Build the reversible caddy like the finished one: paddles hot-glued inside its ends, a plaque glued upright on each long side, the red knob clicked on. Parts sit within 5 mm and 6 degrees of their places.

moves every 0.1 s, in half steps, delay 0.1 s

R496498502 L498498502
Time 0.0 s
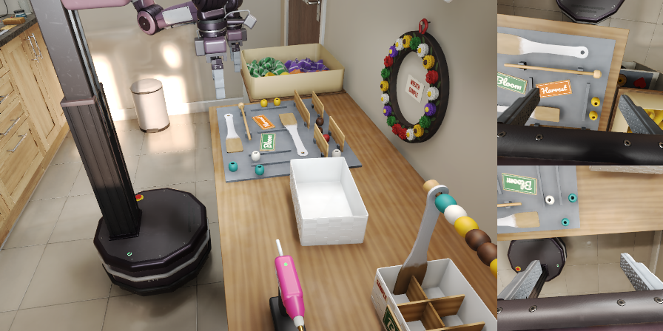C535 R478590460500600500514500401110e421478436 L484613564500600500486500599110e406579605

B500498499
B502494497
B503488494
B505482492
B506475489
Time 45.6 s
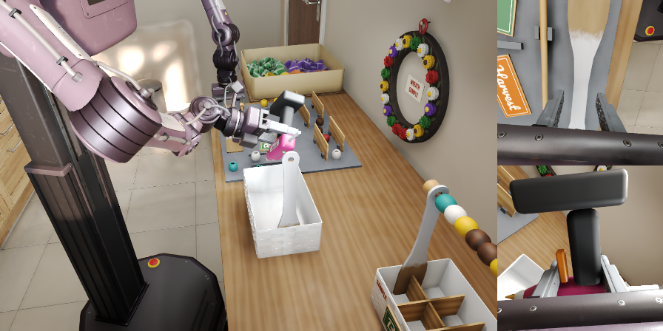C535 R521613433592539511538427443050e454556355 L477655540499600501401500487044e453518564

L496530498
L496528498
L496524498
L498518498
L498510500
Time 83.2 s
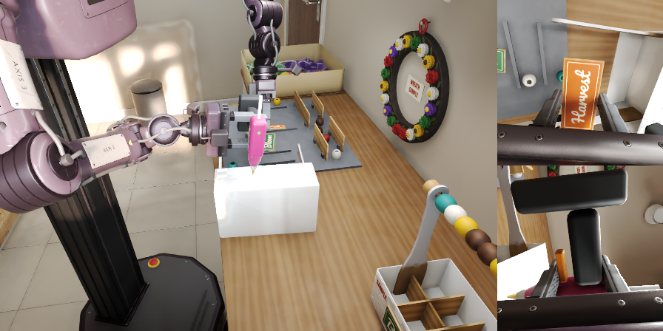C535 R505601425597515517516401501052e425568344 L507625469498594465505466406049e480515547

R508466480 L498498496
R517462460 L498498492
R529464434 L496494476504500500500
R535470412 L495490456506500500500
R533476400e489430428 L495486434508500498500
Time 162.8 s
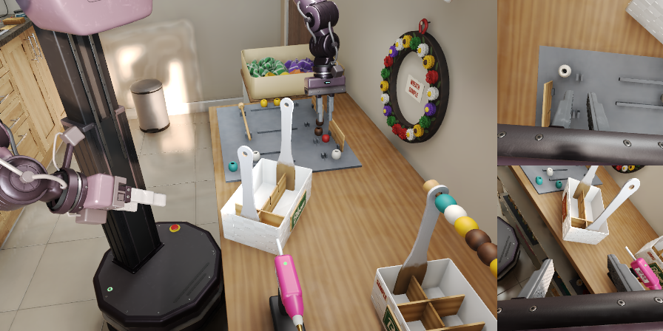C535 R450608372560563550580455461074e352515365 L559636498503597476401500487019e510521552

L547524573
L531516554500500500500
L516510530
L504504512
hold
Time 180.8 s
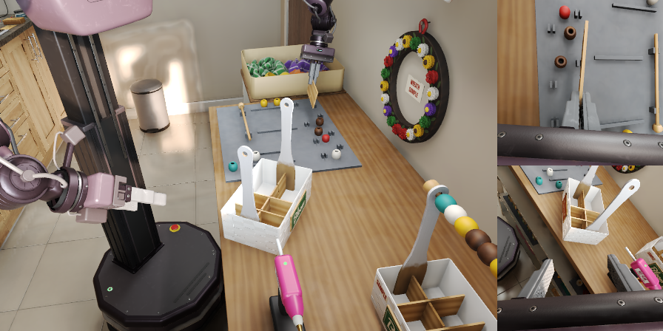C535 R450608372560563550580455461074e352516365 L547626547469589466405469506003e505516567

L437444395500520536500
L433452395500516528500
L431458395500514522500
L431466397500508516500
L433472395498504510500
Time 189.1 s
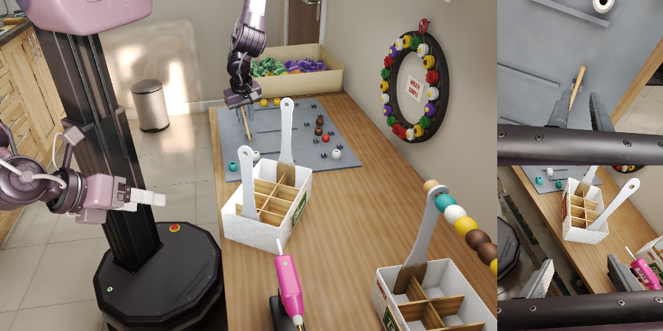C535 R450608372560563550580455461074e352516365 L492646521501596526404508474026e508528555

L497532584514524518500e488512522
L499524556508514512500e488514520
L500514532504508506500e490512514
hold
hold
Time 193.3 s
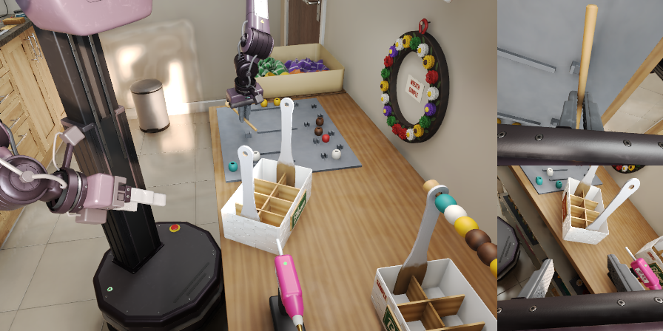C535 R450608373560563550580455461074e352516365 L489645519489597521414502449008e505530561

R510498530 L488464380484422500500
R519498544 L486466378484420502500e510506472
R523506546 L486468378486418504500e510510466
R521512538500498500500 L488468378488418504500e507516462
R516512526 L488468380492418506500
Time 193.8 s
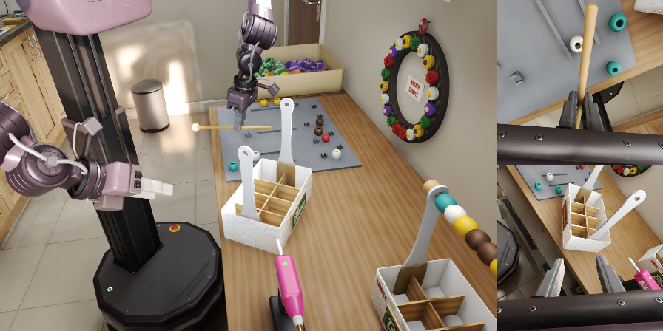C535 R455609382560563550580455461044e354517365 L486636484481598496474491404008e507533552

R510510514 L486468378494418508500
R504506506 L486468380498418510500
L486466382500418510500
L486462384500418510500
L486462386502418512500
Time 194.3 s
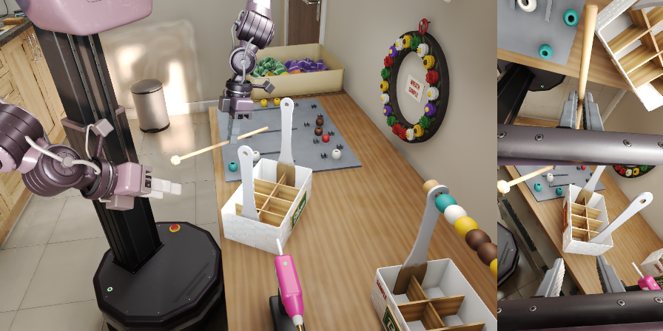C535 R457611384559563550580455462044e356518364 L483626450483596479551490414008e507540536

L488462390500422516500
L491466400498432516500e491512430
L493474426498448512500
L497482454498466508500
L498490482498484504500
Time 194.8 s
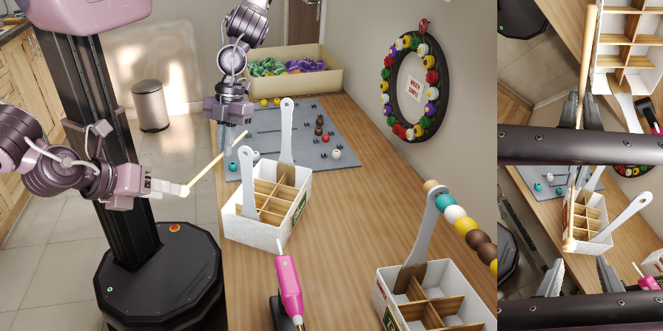C535 R457611384559563550580455462044e356519364 L480619426485594470589500455008e505544520

hold
hold
hold
R502502506
R506506510
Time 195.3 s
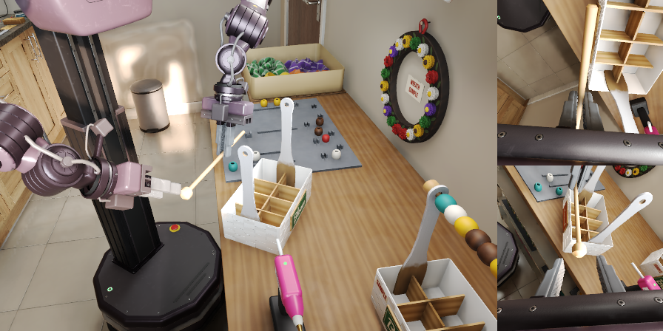C535 R458611385559563550580455462044e356519364 L480618425485594469590500457008e505544519

R510512514
R514516518 L500498502
R516516520
R516516520
R514514518
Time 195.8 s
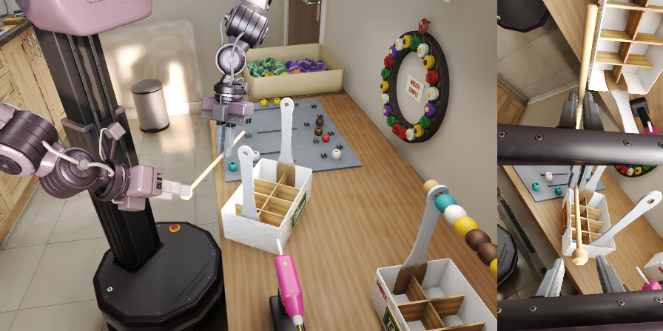C535 R462615388559563550580455462044e361522363 L480618425485594469590500457008e505544519

R510512514
R508508510
R504504506
R502500504
hold
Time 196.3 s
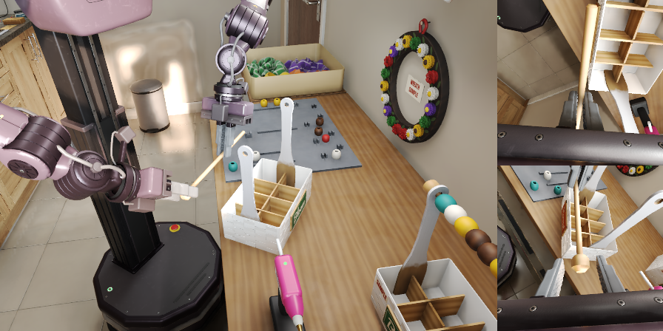C535 R464618390559563550580455462044e363524363 L480618425486594469590500457008e505544519

R500498504500500500469
hold
hold
hold
hold
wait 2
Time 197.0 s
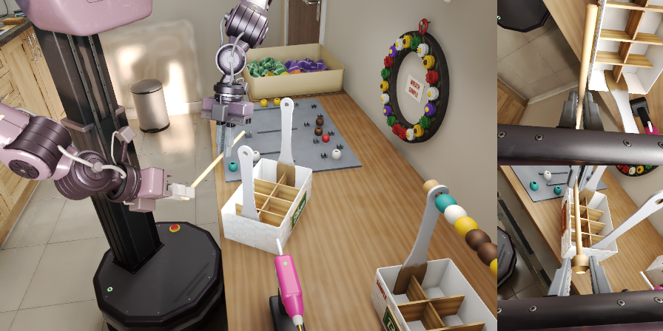C535 R464618390559563550581455462024e363524363 L480618425485594469590500457008e505544519

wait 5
L498500504500500500522
hold
hold
L500498502
R498496502
hold
hold
R500498504
L500492506
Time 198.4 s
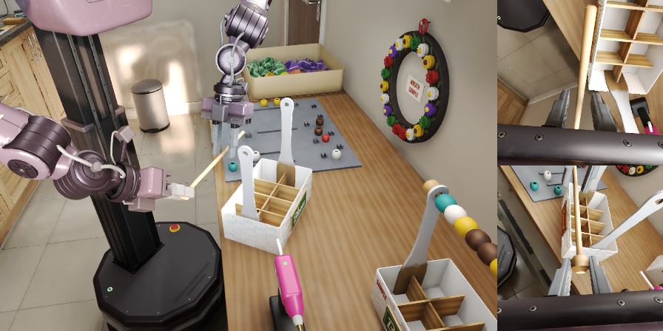C535 R463618390559563550580455462024e363524363 L480618425485594469590500457030e505544519

L502482510
L504468516496508498500
R498498502 L508456526492522492500
R496494492 L512456534486538484512
R494488474 L513466538480556476500
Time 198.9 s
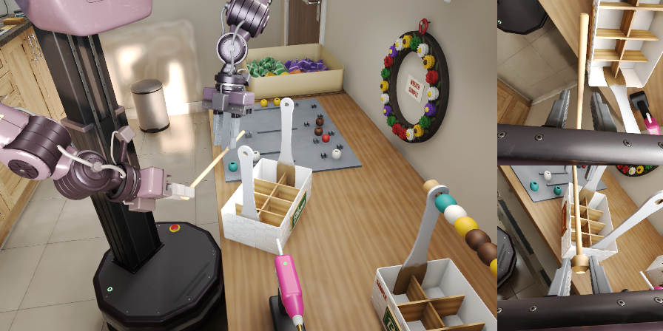C535 R463618390559563551581455462024e363524363 L482610429486593467584493446030e508540526

R491482454 L511480542476568470500
R487478436 L513494542474572466500
R485472426 L515510544472572464500
R485470420 L517524548473570462500e491482580
R485470420 L519536552473568458500
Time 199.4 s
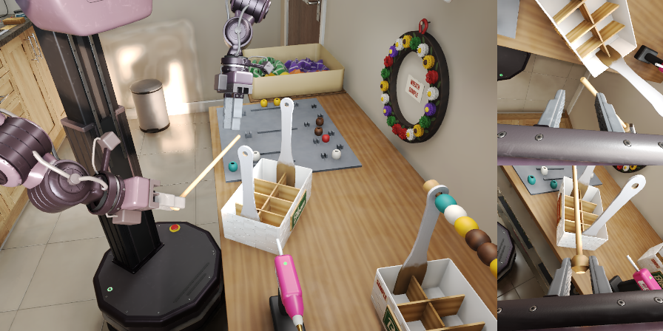C535 R460612373559563550580455462024e361520363 L486609440488587453528458414042e508535548

R485470420 L523546556473568454500
R485472422 L525558560475568452500
R485472422 L527568562477566450500
R487472420 L529578566477564448500
R489474422 L529584568477564446500
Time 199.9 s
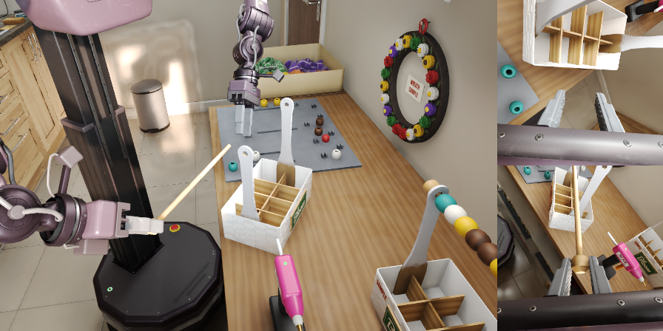C535 R456604350560563550580455461024e365518362 L493625456491580441452444432042e501534565

R503476434 L529586566479562442500
R525480450 L531588562481560440500
R542488467498500500500 L527582552481556440500
R546494483 L521570538483552442500e500528480
R532498496e538500499 L514550526487544452500
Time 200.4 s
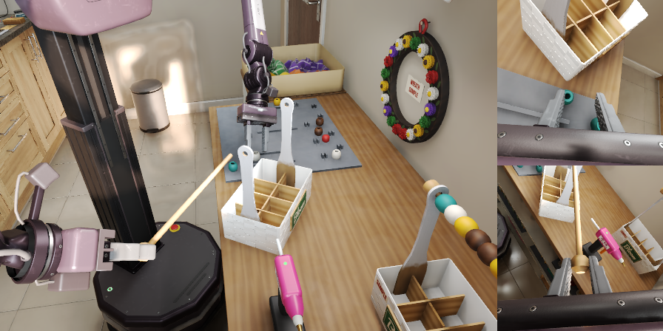C535 R462600335559563550580455462024e380519360 L501649472495572430404478483042e498539566

R514498500 L508526510492530464500
R502498502500502500500 L500510504494516478500
L498502502498506492500
hold
R498498502
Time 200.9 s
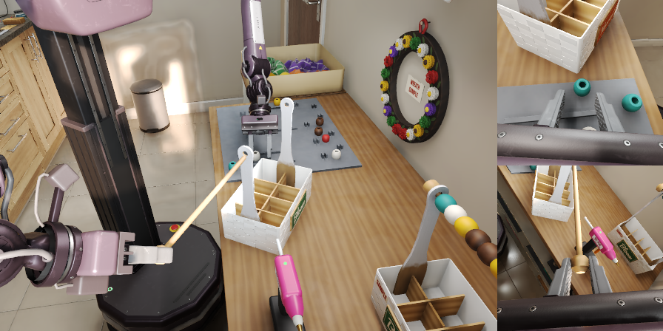C535 R465600334560563550580455461024e381518360 L502654474497568427400500504042e498542564

hold
hold
R498498506 L496504496
R498496508 L494508490
R500496508 L496514482
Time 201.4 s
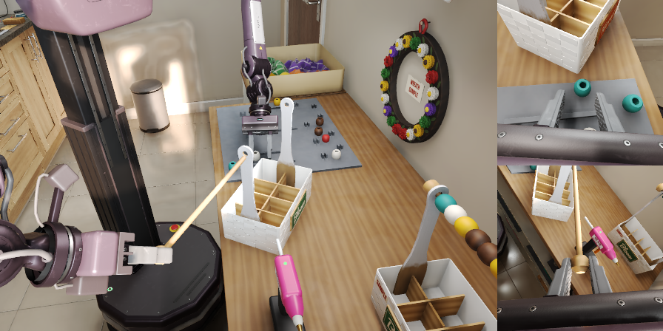C535 R465600335560563550580455461024e381518360 L502655472497568427400500504042e498543563

R502498510500498500500 L496520480
R502498512 L496520480
R502496514 L498518482
R502496514 L500512486
R502498514 L498508492
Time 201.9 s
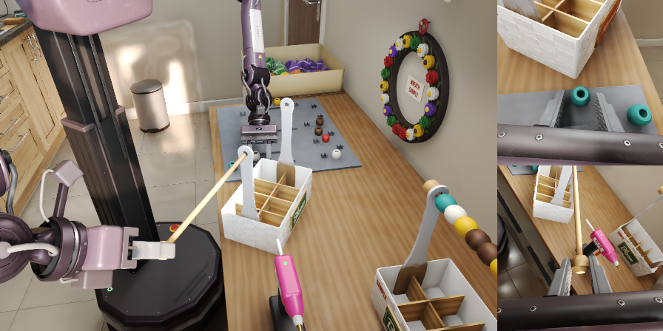C535 R466600337559563550581455462024e380518360 L502660467497568427400500504042e498548557

R504498514
R504498516
R508498524
R514498534
R521498548
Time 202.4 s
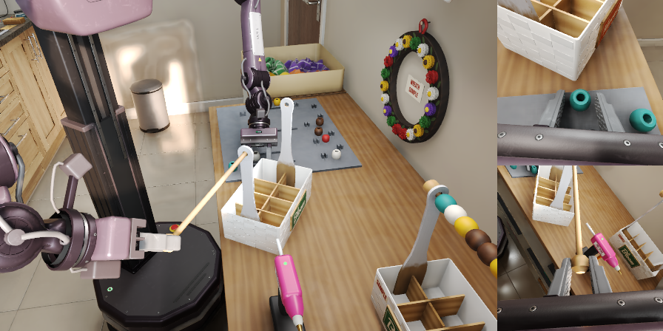C535 R468600341559563550581455462024e377519360 L501661466497568427400500504042e497548556

R525496558
R525498562
R527498562
R527498562
R525498556
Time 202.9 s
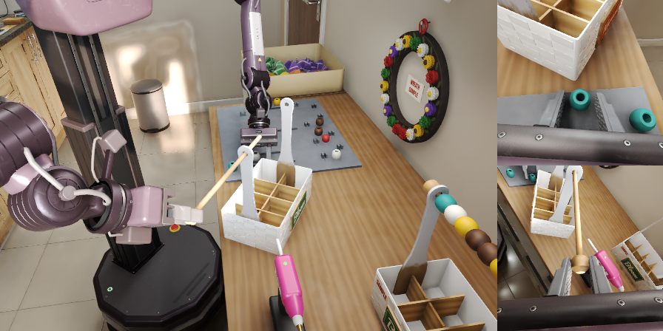C535 R476600357559563550581455462024e374520361 L501661466497568427400500504042e498548556

R517498542
R508498526
R502498514
hold
hold
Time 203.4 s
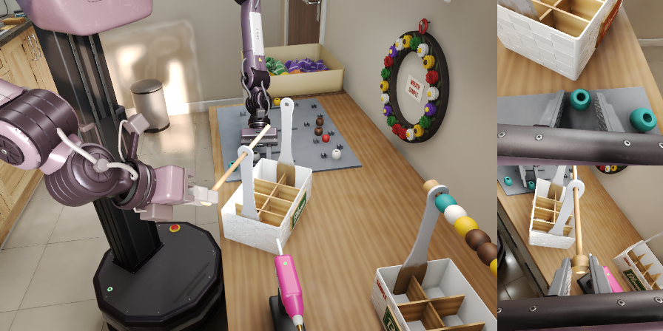C535 R479600364559563550581455462024e374521361 L501661466497568427400500504042e498548556

L500500502500502500481
hold
hold
L498498500
hold
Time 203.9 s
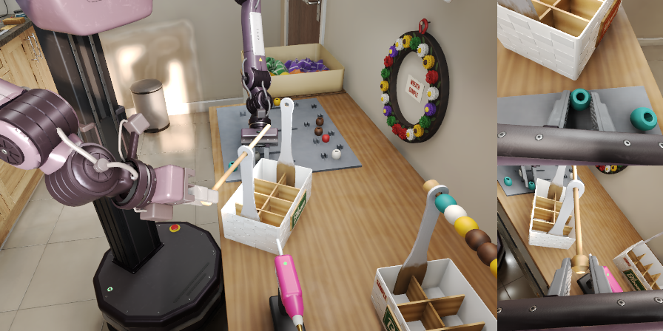C535 R479600364559563550581455462024e374521361 L502661466497568427400500505027e498548556

hold
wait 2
L498490502498498500500
L500476504498496502500
L500452508494486510500
L500426510486472522500
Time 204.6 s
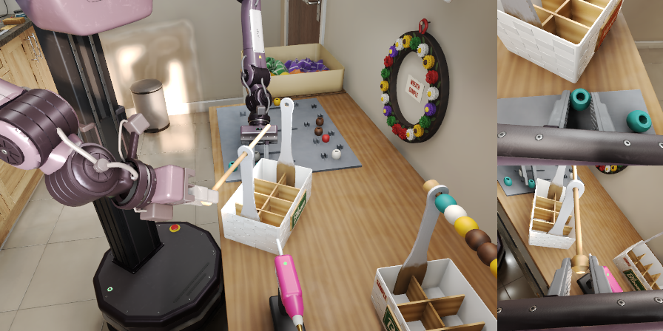C535 R479600364559563550581455462024e374521361 L502656467498567426400496499027e498545560

L496408508476456534500
R498498502498500500500 L494398500469444544500
L492396486463440553500
L490400468459442559500
L491406450457444563500e488512506
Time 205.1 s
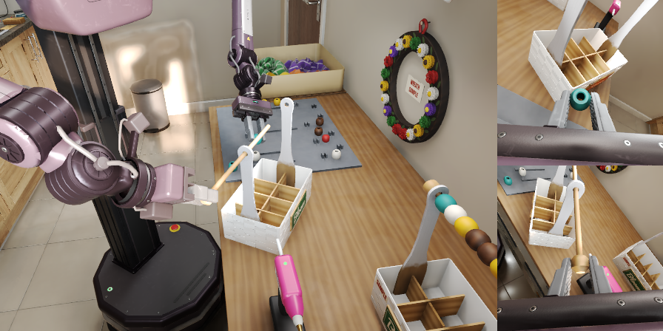C535 R479600364559563550581455462024e374521361 L500629464514545412424448461027e491540575

L493408436457448565500
L495408420455456567500
L499414412455462567500
L507422410455468565500
L513432414457474561500
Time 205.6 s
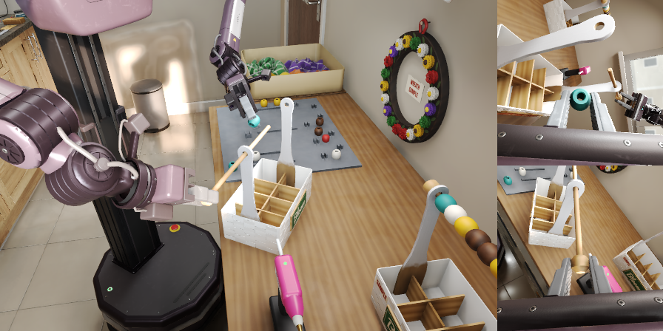C535 R479600364559563550581455462024e374521361 L500604442531521407489404474027e490549569

L513454434467482546500
L509472460478490530500
L504488484490494514500
L500496500496498504500
L498498504
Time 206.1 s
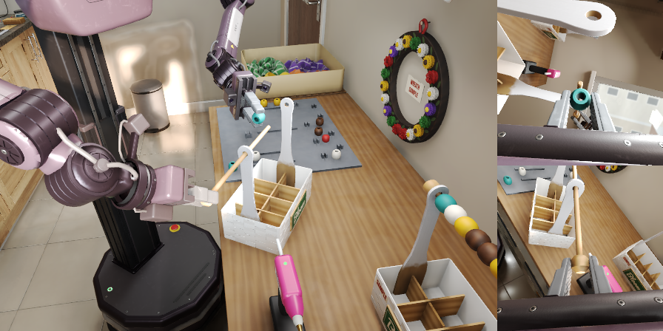C535 R479600364559563550581455462024e374521361 L502598431536513407516402493027e488556562

hold
hold
L506500498
L514502494
L522504490e514496484
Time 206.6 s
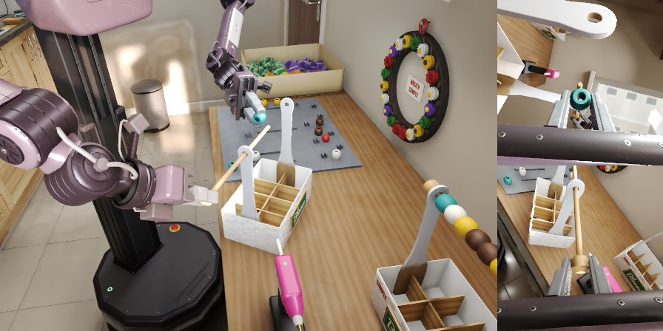C535 R479600364559563550581455462024e374521361 L504598430535513407516402493027e489556561

L528504488e514496482
R500498504 L526504486
L516502488500502500500
L504500488
L496500488
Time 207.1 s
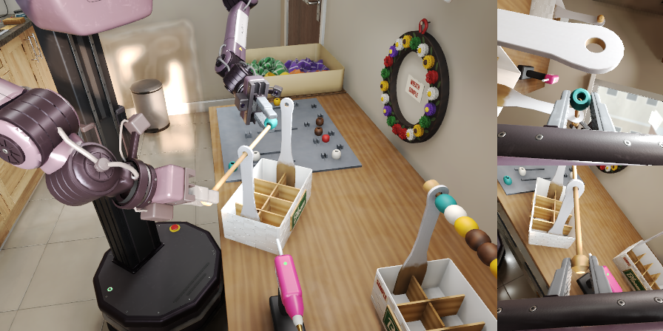C535 R479600364559563550581455462024e374521361 L509599425535513407516402493027e491556557

L492500486
L488498482
L486498478
L488498476
L490498482
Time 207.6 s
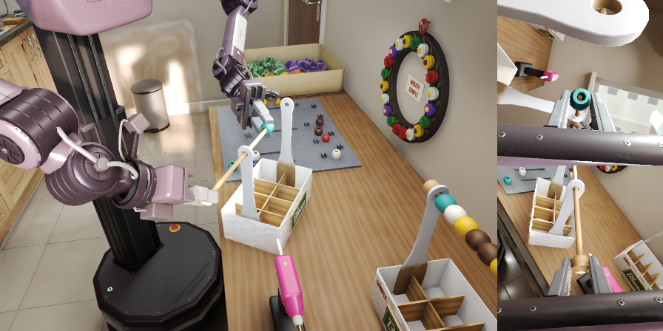C535 R479600364559563550581455462024e374521361 L506599419535513407516402493027e490559553

L492498490
hold
L498498502
hold
hold
L500498502500500500511
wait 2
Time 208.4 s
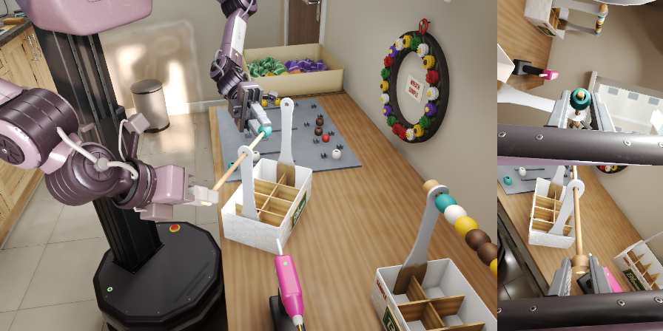C535 R479600364559563550581455462024e374521361 L505599418535513407516402492027e490560551

L498500504
hold
hold
L496498506
L490496512
